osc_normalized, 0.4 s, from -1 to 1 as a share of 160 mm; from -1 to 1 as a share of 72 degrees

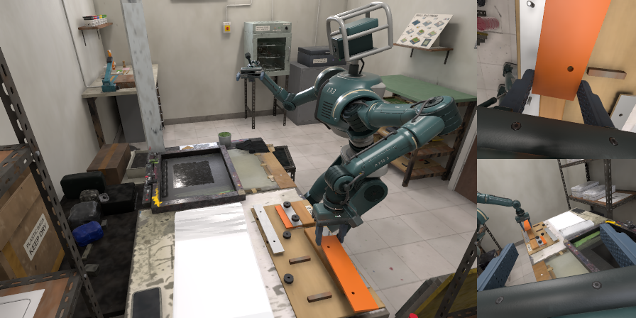R 467 -229 375, 7 100 -7, 100 -8 -5, 110. L 195 588 80, 0 1 -100, 98 18 0, 58. Base. Camera 406 1254 701, 7 -88 -47, -100 -7 -2

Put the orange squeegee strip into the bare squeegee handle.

[0.000, 0.000, 0.000, 0.000, 0.000, 0.000, -1.00, 0.145, -0.495, -0.077, -0.004, 0.004, 0.062, 0.13, 0.000, 0.000, 0.000]
